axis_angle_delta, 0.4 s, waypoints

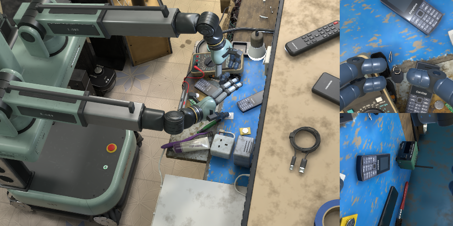R 777 8 89, 60 70 -37, 23 29 93, 126, tips 0 -75 145, 12 74 147, -12 74 147. L 759 115 95, 27 -2 -96, -34 -94 -8, 21, tips 0 20 130, 12 -18 131, -12 -18 131. Camera 995 -985 1614, -23 50 -84, 97 23 -13

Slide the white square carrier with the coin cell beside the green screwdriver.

right position: -0.3 -0.2 1.2; rotation: -0.49 -0.50 0.71 2.9; thumb: 0.0 -1.4 -0.7; index: 0.0 0.0 0.0; middle: 0.0 0.0 0.0
left position: 0.1 0.0 -0.1; rotation: 0.25 0.73 0.64 0.6; gripper: 2.2; thumb: 0.0 0.0 -0.1; index: 0.0 0.0 0.1; middle: 0.0 0.0 0.1
